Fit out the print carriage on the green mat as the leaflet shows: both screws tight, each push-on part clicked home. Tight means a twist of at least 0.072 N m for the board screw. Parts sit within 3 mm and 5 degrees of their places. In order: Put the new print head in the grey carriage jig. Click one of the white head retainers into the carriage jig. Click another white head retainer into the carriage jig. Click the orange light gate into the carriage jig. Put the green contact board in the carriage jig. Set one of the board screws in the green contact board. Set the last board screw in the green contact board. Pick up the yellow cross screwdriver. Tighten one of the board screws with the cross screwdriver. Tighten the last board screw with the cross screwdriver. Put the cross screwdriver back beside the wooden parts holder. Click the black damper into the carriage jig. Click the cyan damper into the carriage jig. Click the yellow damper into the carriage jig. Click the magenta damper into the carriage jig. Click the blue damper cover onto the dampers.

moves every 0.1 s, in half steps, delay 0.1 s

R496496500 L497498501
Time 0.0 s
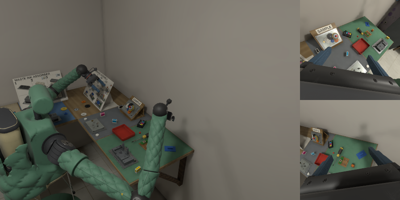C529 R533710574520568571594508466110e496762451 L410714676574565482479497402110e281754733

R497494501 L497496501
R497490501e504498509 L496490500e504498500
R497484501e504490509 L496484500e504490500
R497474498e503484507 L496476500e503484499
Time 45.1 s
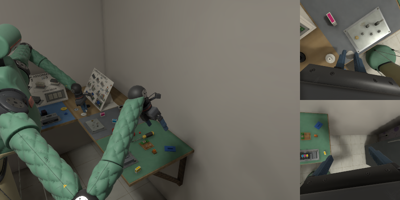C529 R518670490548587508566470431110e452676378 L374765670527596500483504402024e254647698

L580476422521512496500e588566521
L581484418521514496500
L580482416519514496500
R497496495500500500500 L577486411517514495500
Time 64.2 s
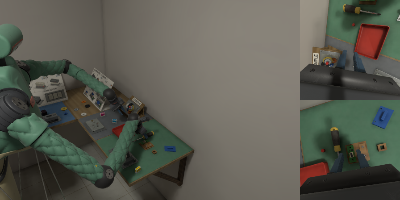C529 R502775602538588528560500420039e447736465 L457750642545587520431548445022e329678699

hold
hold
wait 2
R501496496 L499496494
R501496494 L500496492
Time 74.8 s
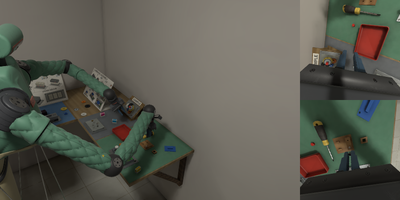C529 R508762589503600502559499419008e458722473 L457750641545587520431548445022e329678699

R428490409e479528408
R427494406e476524412
R429502407498500502500e489504410
R428512408495500503500e498486408
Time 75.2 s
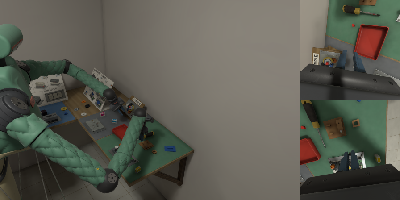C529 R494759571505600504560500420008e454727452 L457750641545587520431548445022e329678699

R433524414495500507500e491492421
R440538423496500509500
R457556447496500507500
R477566471
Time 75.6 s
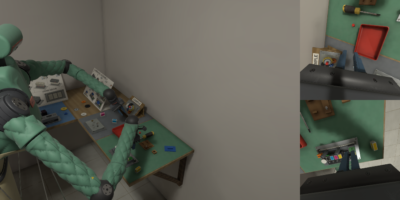C529 R481765554501600501560500420008e452727433 L457750641545587520431548445022e329678699

R490568488
R499556494
R498532498
hold
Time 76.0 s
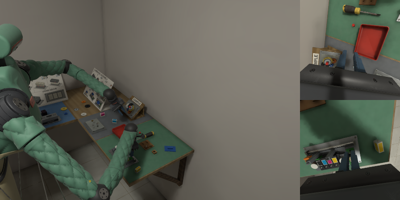C529 R479778552500600500560500420008e448730430 L457750641545587520431548445022e329678699

R498498498
hold
hold
hold
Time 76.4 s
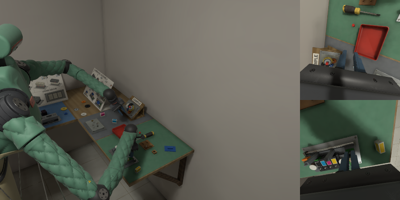C529 R479779552500600500560500420008e447730430 L457750641545587520431548445022e329678699

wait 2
R498498500
hold
R498498498
hold
R501502496
R501506496
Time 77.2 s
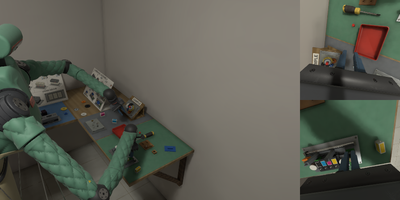C529 R479779553500600500560500420008e447731430 L457750641545587520431548445022e329678699

R501510496498500500500
R499512496
R498512498500500498500
R498512498
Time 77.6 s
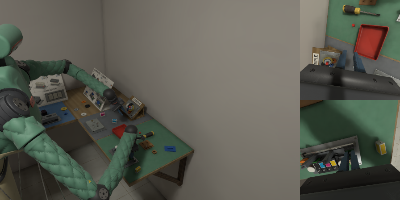C529 R479781552500600499560499420008e447731430 L457750641545587520431548445022e329678699

R499508496
R499504496
hold
hold
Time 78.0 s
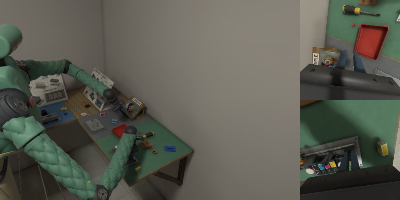C529 R479783552501600500560499420008e446731430 L457750641545587520431548445022e329678699

R500498498500500500500
hold
hold
hold
R498498498
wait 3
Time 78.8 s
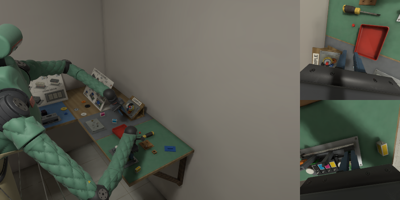C529 R479783552501600500560499420008e446731430 L457750641545587520431548445022e329678699

R498498498500500500510
hold
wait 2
R498490498
R501472496
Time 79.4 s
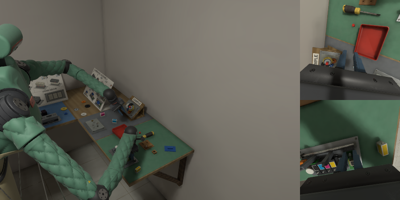C529 R479783552501600500560499420018e446731430 L457750641545587520431548445022e329678699

R502448498
R505424505
R513416517
R529432540
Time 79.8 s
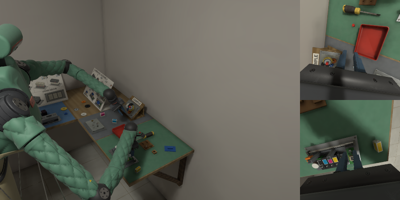C529 R480774553501600500560499420018e449729430 L457750641545587520431548445022e329678699

R547456564
R558476581
R561488585
R561496585
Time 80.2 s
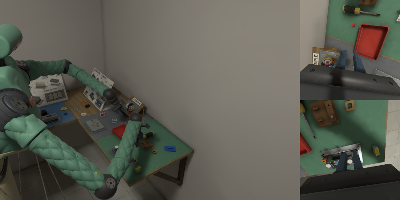C529 R488764565501600500560499420018e455725444 L457750641545587520431548445022e329678699

R559502583502500500500e516488605
R556514576e509490602
R548530566
R532546543
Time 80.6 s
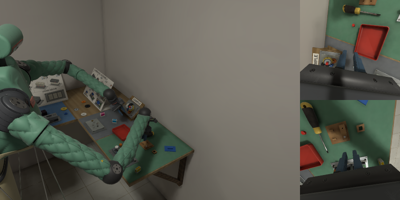C529 R501765583499600500560500420018e459722463 L457750641545587520431548445022e329678699

R516562522
R505562505
R500548498
R498528498
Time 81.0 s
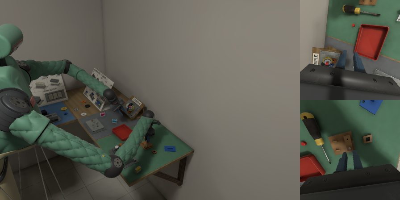C529 R506776589500600500560500420018e458723471 L457750641545587520431548445022e329678699

hold
hold
hold
R497516495500500500505
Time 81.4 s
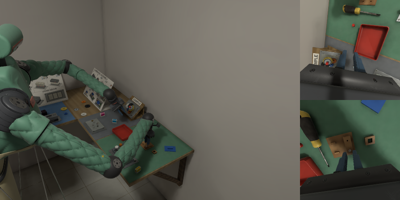C529 R506780590500600500560500420018e457724472 L457750641545587520431548445022e329678699

R495532495
R494538497
R496528497
R498516498
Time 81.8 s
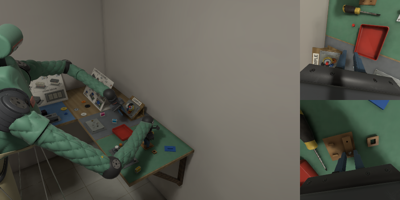C529 R505787589500600500560500420023e456725472 L457750641545587520431548445022e329678699

hold
hold
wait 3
R498496498500500500477
hold
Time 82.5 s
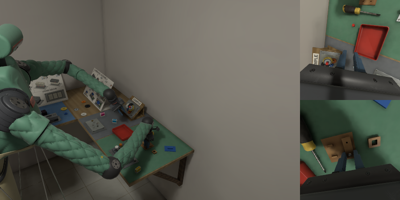C529 R505788589500600500560500420023e455726472 L457750641545587520431548445022e329678699

hold
hold
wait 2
R499484496
R499458496
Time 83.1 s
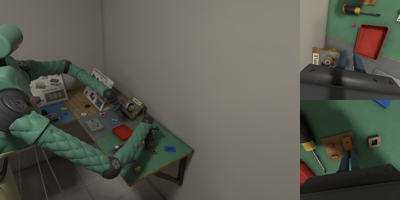C529 R505788589500600500560500420008e455726472 L457750641545587520431548445022e329678699

R500430498e510484510
R498410498
R492406490
R482406478502500498500
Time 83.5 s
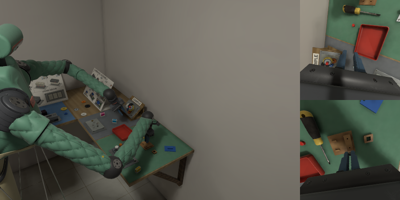C529 R505774589500600500560500420008e457723471 L457750641545587520431548445022e329678699

R466426457505500495500
R450450435505500493500
R438474421505500493500e484520417
R435488418e477524418
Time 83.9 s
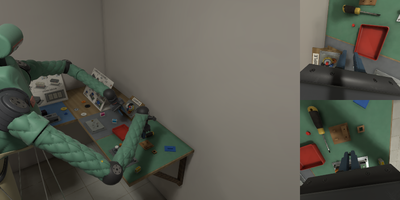C529 R497760579505600503560500420008e459721459 L457750641545587520431548445022e329678699

R433494416502500498500e477518420
R431500413500500500500e477514420
R431506415497500504500e475512428
R429510415495500507500
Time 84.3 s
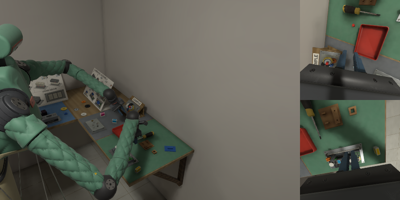C529 R484760562507600505560500420008e454725440 L457750641545587520431548445022e329678699

R434520420494498509500
R443536428494500509500
R455552446495500507500
R474560468
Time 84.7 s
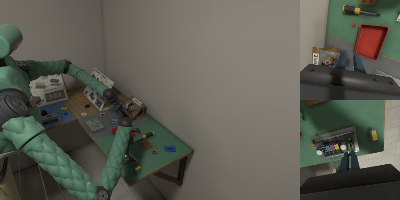C529 R471765547501600501560500420008e448727424 L457750641545587520431548445022e329678699

R489562486
R497558493
R498540498500500500500
R498518498
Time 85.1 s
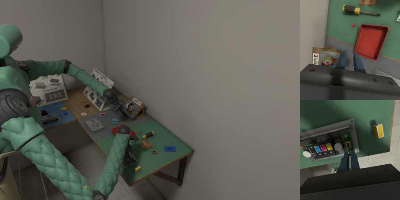C529 R469778544500600500560500420008e444730421 L457750641545587520431548445022e329678699

hold
hold
hold
R500504498
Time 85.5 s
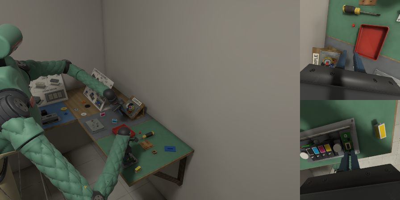C529 R469779544500600500560500420008e444731421 L457750641545587520431548445022e329678699

R500510500498500500500
R498512500
R498510498
R498512498
